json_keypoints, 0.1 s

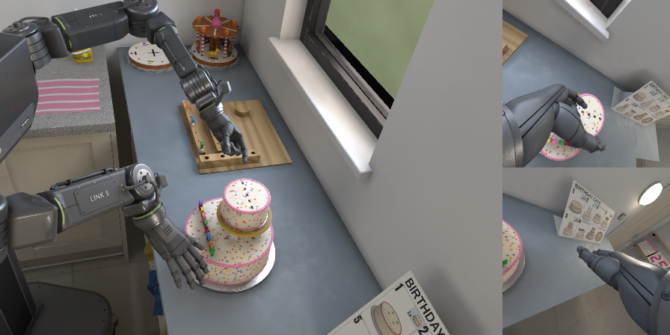R 546 -179 1131, 0 0 -100, 90 -43 0, 26, tips 58 74 72, 27 109 92, 5 116 97, -17 109 93, -38 93 80. L 627 115 1194, 37 -88 -31, -58 -47 66, 41, tips 13 -1 105, 13 -72 105, 5 -36 63, -8 -34 56, -18 -33 50. Base. Camera 678 -719 1909, -1 75 -67, 98 12 12
{"right": {"points": [545.8, -178.6, 1251.1, 524.6, -169.1, 1131.1, 566.5, -188.8, 1131.0], "thumb": [57.6, 73.7, 72.4], "index": [26.9, 108.7, 92.0], "middle": [4.6, 116.4, 96.9], "ring": [-17.1, 109.4, 92.9], "little": [-38.5, 92.8, 80.5]}, "left": {"points": [583.3, 220.3, 1231.4, 609.6, 100.5, 1214.5, 644.8, 129.4, 1174.2], "thumb": [12.9, -0.6, 104.7], "index": [12.8, -71.7, 105.3], "middle": [4.8, -36.3, 63.0], "ring": [-8.2, -33.9, 55.8], "little": [-18.1, -32.6, 50.0]}, "base": [0.0, 0.0, 0.000]}

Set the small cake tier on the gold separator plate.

{"right": {"points": [545.7, -178.7, 1251.1, 524.6, -169.1, 1131.1, 566.5, -188.9, 1131.1], "index": [26.8, 108.7, 92.1], "middle": [4.4, 115.6, 97.6], "ring": [-17.0, 109.4, 93.1], "little": [-38.5, 92.3, 80.5]}, "left": {"points": [580.9, 211.8, 1240.4, 606.1, 98.0, 1203.4, 637.6, 122.5, 1179.1], "thumb": [12.9, -11.6, 104.7], "index": [12.8, -59.7, 105.3], "middle": [4.8, -36.2, 62.8], "ring": [-8.2, -33.7, 55.8], "little": [-17.6, -32.4, 49.8]}, "base": [0.0, -0.1, 0.000]}
